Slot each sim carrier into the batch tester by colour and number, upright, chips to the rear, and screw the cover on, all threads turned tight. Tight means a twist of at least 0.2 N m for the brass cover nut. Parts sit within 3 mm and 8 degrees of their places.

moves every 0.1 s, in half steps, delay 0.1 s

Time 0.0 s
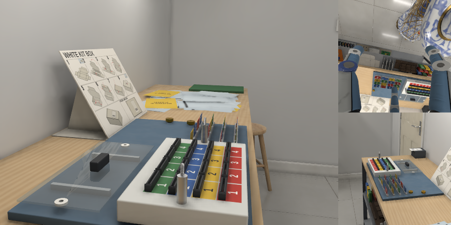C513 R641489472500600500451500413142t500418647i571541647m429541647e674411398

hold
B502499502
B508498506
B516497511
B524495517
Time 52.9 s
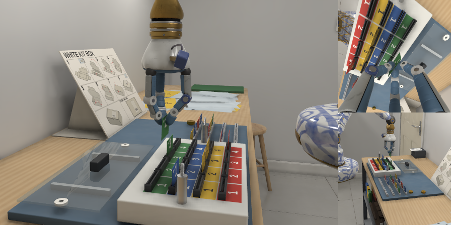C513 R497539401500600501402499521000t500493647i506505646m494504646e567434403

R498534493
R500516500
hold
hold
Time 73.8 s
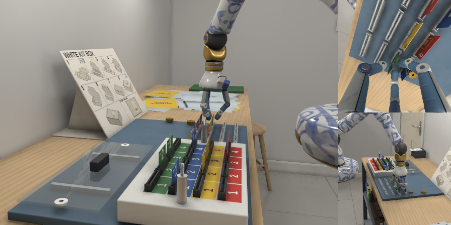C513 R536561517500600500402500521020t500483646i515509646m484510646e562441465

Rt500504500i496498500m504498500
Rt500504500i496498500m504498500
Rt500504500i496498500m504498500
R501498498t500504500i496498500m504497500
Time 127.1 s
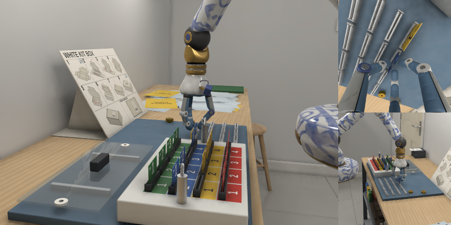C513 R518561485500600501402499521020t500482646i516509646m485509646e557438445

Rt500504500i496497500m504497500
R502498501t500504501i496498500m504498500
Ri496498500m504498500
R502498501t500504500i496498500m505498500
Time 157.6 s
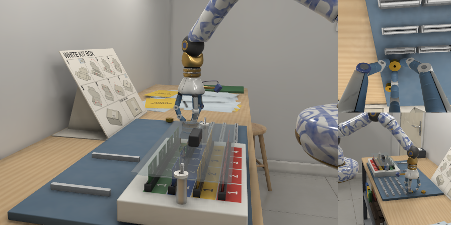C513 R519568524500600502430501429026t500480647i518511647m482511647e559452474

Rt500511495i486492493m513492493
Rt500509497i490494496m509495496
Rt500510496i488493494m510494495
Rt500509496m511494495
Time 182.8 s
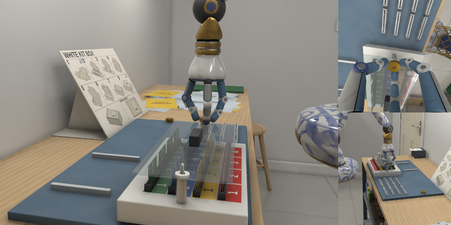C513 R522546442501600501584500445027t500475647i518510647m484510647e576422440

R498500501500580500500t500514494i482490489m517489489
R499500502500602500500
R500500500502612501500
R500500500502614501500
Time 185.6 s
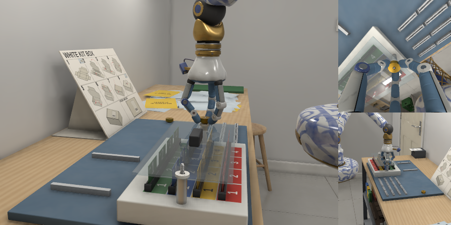C513 R521546442500600501599500511020t500480645i516509645m487510644e569438394

hold
R501504498t500509496i487493493m511491493
R501502498500494500500t500503499i495497498m504497498
R501502498500476500500t500499500i501500500m500501500
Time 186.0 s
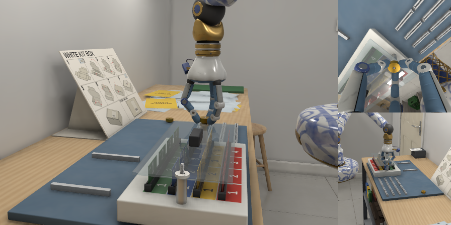C513 R521545442500600500600500501020t500480645i515509645m486510645e568438394

R501502498500450500500t500499500i501500500m499501500e501492511
R501502498498420499500t500499500i501500500m499501500
R501500498498398499500
R500500500498390501500
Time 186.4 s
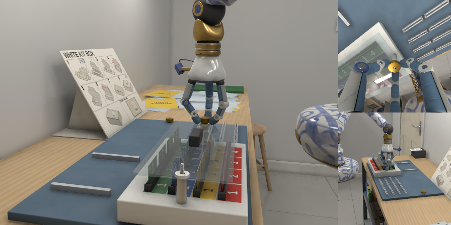C513 R522546442501600501593499537025t500478645i518512645m485511645e569435397

R498500499498390501500
R500500500499388502500i499496499
R501498498499388502500
R499498498498390501500t500501499i499494498
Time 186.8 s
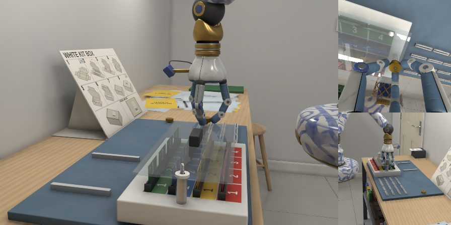C513 R522546442501600501534499594027t500478645i518515646m484511645e571430406

R497498497498390501500t500501500i500490498e505486533
R497498495498388501500i502486498
R501498496498388499500
R500498500498388499500i499494499m503499499
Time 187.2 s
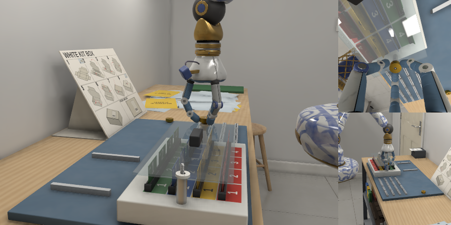C513 R521546442500600501452500588026t500479645i518511645m482512646e572426414

R500500500499388502500
R500500500498388501500m505498498
R500498500498390499500
R500498500500390500500i498500499m506498498
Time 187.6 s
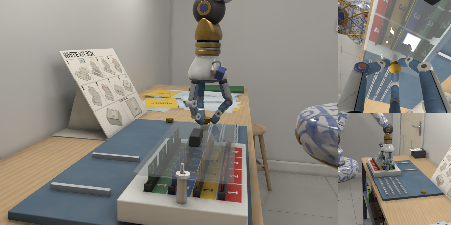C513 R522546442501600501402500521025t500479645i518506644m482511646e574424422

R501498498499390502500m506499498
R501498498498390499500i498501499e504498522
R500500500498388499500i499502499m507499497
R500500500498388499500i499502500m508499497
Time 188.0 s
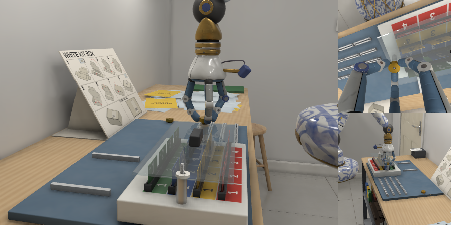C513 R522546442501600501419501441025t500479645i517507644m482511646e575423428

R500498500499390502500t500501499i499502500
R501498498499390502500i499502500
R502498499500388500500i499502500m507499497
R502500501498388499500t500502499
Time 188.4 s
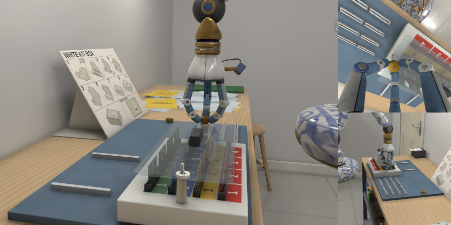C513 R521546442500600501492501400024t500478645i517509644m485511645e576422434

R499500502498394499500i500500501
R499498502500412500500
R500498500500438500500m504499499e502500507
R502500501500468500500t500502500m503498499
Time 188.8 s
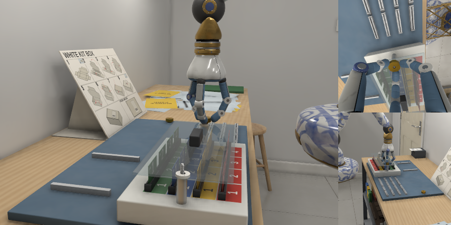C513 R521546442501600501564500423024t500479645i517511645m486511644e576422439

R500500500500490500500i500498500
Rm502498499
Rt500503499i500498499
Rt500500501i499498500m500497500
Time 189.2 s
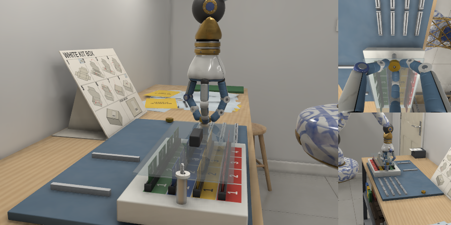C513 R521546441501600501575500434024t500479645i518511645m486511644e576422439

Rt500504499i493495497m504495498
Rt500508497i488492495m509492496
R499502502t500509496m510493495
R499502502499504502500t500510496i489493495m511492495
R500500500500524500500t500511495i487491493m513491493
R500500500500546500500t500512495i485490492m514490492
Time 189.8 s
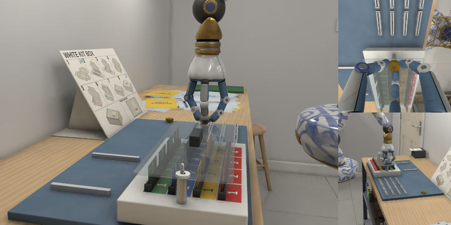C513 R522546441500600501574500433021t500480645i516510645m487510644e576422439

R500502500500574500500t500513494i484490491m515489491
R501502502500598500500t500514494
R501502502501606498500
R502502501501608498500i484491491
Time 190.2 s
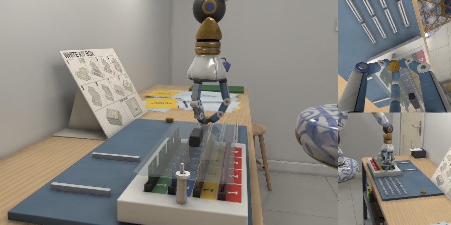C513 R521546441500600500529500404020t500480645i516509645m488510644e576422436

R502502501502608499500e495502469
R504502499502608499500
R504502499500608500500
R504504499500608500500
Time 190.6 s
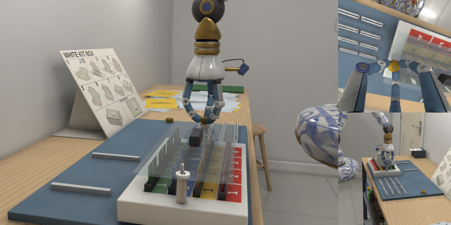C513 R521546442501600501458501409020t500480645i515510645m487510645e575422430

R504504499501608498500m515488490e493506469
R505504497501608498500
R505504497501608498500
R506504495501608498500
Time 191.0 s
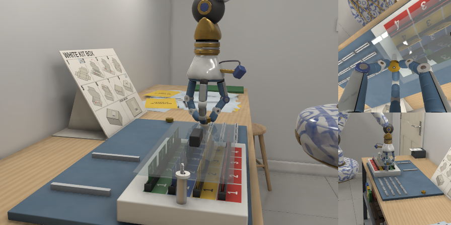C513 R521546442500600501405500469020t500480645i515510645m487511645e574423424

R506504495501608498500
R504506495501608498500e492510464
R504506495501608498500
R504506495501608498500
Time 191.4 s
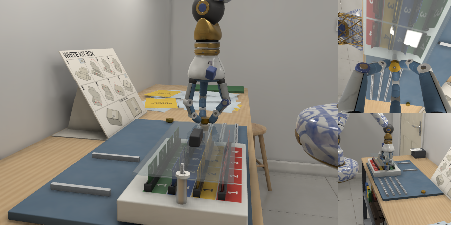C513 R521546442500600501419500558020t500481645i515511645m487511645e573425418

R504506495501608498500
R504506495501604498500e491516460
R502506494500584500500t500512494m515486489
R502506494500560500500
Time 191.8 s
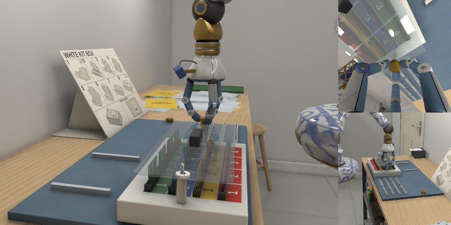C513 R521545442501600501487499599020t500481645i515511645m488511644e572427411

R502506494501532498500
R500506494501510498500
hold
Rm514486490
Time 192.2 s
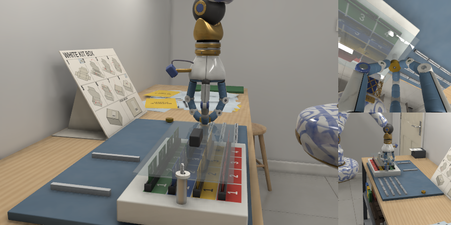C513 R521545442500600501516499599020t500481645i516511645m488511644e571429407

R501506496498500499500
R501506496498514499500
R502506494501530498500
R500506494501548498500
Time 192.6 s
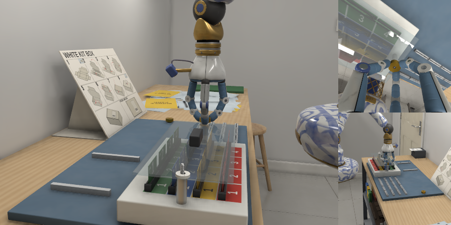C513 R521545442500600501521499598020t500481645i516510645m488511644e571429407

R499506496501560498500
R501506496501554498500
R501506496500540500500
R499506496498522499500
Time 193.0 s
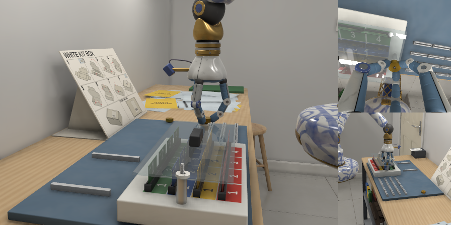C513 R521545442501600501554499584020t500481645i516510645m488511644e571431403

hold
hold
R501506496501514498500e496510486
R501506496501530498500
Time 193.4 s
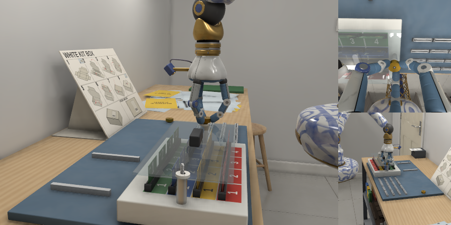C513 R522545442500600500565499576020t500481645i516510645m488511644e570432403

R499508496500548500500
R501508496500560500500
R501506496501554498500i484491492m514486491
R499508498501540498500
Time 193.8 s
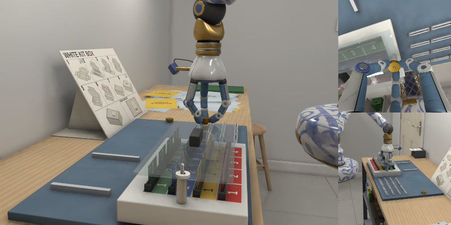C513 R522545442500600501587500549020t500480645i516510645m488511644e570434398

R501508498501520498500
hold
R501506498498500499500
hold
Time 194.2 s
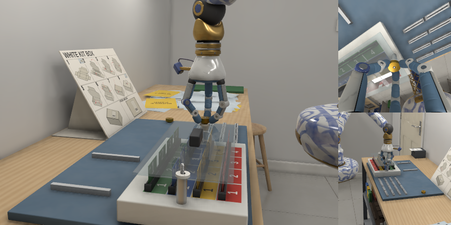C513 R522545442500600501595499532020t500480645i516510645m488510644e569436396

R501508498501502498500
R501508498501514498500
R501508498500530500500
R501508498500548500500e490522478
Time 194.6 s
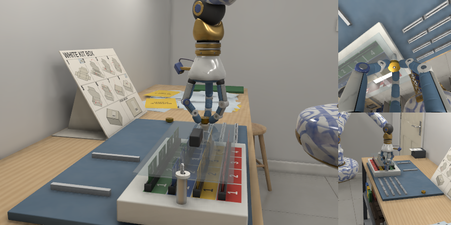C513 R522545442500600501596499527020t500480645i516510645m488510644e569436396

R501508498501562498500
R500508500501556498500
R500508500499540498500t500514494i484492493m513486491
R500508500499520498500
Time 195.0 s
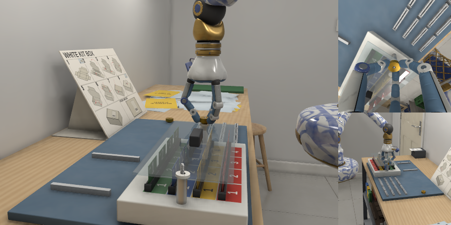C513 R521545442500600501600500491020t500480645i516510645m488510644e568440391

hold
R502508501500500500500
hold
hold
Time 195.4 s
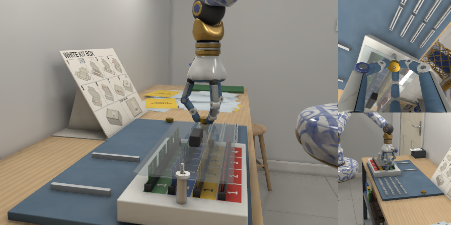C513 R521545442500600501597500477020t500480645i515510645m487510644e568440391

R500508500501514498500
R500508500501530498500
R502508501501546498500
R502508501501558498500
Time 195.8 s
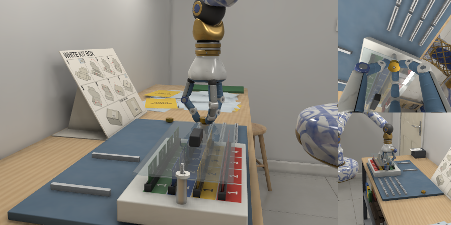C513 R521545442500600501594500466020t500480645i515510645m487510644e568442389

R502508501501552498500
R502508501501538498500i486492493m515487490
R502508501498520499500
R502508501498506499500
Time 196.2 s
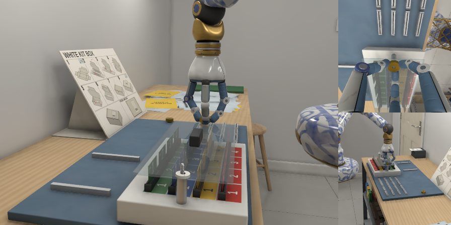C513 R521545441500600501575501434020t500480645i514510645m487509644e567445386

hold
hold
Rt500507497i493496497m508493496
R502506501501494498500t500501500i499500500m501500500
R502506501501474498500t500499500i501500500m499500500e498502501
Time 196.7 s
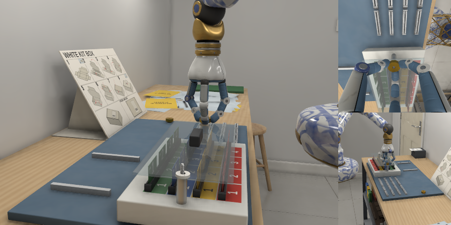C513 R521545441500600500573500432020t500480645i515510645m487509644e567445387

R502506501498450499500t500499500i501501500m499501500
R502504501498420499500t500498500i502500500m499501500
R502504501498396501500
R501502498498386501500m500500499
